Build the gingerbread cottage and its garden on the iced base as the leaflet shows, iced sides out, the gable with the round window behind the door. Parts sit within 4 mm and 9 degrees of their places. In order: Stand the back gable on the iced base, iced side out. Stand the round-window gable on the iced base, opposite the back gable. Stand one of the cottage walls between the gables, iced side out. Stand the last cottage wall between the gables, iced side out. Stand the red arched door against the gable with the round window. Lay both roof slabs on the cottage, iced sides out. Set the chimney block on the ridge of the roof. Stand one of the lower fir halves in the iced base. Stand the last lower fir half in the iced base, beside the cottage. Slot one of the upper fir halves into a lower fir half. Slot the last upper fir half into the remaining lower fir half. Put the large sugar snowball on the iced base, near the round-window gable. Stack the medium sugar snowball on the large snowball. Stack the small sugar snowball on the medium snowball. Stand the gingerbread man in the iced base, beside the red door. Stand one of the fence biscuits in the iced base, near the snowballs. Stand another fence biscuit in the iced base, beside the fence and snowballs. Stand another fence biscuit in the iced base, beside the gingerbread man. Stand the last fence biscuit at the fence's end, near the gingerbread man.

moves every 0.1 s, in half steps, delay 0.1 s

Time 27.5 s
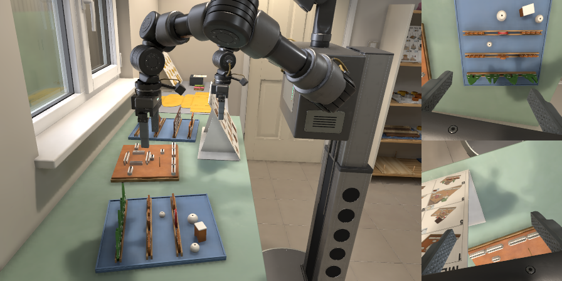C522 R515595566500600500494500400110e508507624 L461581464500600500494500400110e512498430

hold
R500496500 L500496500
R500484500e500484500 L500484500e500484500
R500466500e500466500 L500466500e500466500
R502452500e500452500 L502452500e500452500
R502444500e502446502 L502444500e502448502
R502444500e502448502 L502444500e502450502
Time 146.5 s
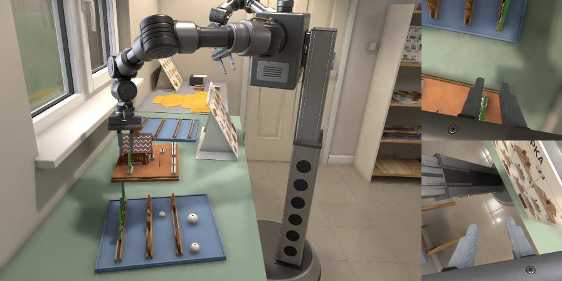C522 R528569666538584462417549526040e543480735 L431616509503598478401500487024e465515494

L517506393513498503500
L517510391513496503500
L517512391513496501500
Re500500498 L515514393513496501500e562522440
L514518396513498503500e556526449
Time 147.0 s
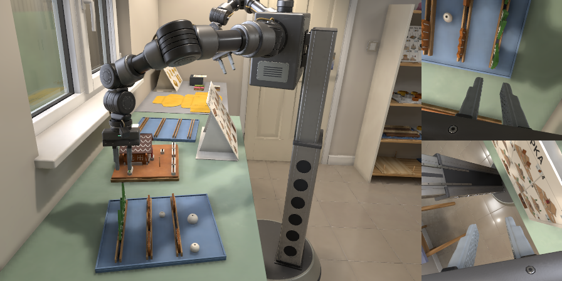C522 R528569666538584461417549526040e543480735 L435618482502599490401500484027e481517473

L516526397513498503500
L515532408511498503500
L512536429509498502500
L506528455
L502514481
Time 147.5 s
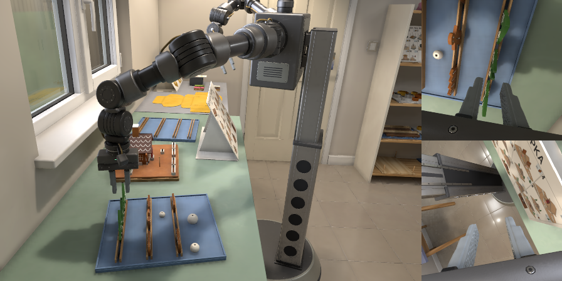C522 R528569666538584462417549526040e543480735 L438625461500600500402500483027e491522464

hold
hold
hold
L500514502502498500500
L499530502
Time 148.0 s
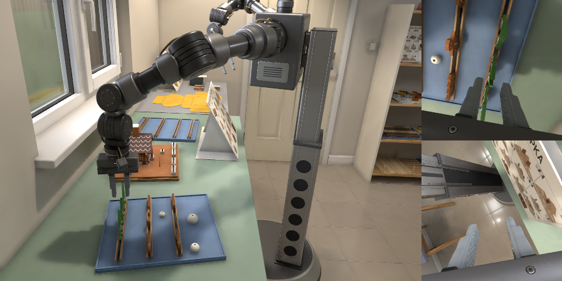C522 R528569667538584461417549526040e543480735 L439626459500600500402500483027e490523465

L499546502
L500548502
L500540502
L502524500500500502500
L502512500
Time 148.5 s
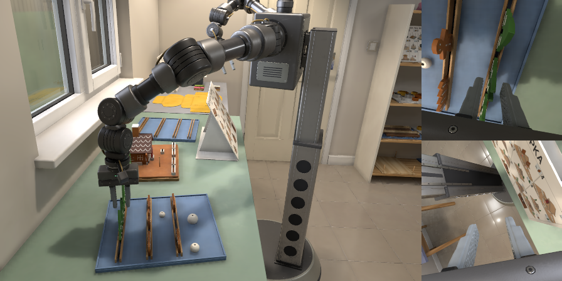C522 R528569667538584461417549526040e543480735 L438636460501600500402501482027e487528468

hold
L500500500
L500498500500500500473
hold
L500500500
hold
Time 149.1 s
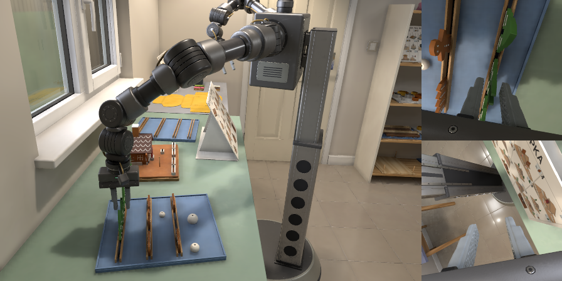C522 R528569667538584461417549526040e543480735 L438637460500600501402500482017e487529468

hold
hold
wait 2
L500474500
L500444502
L500412508
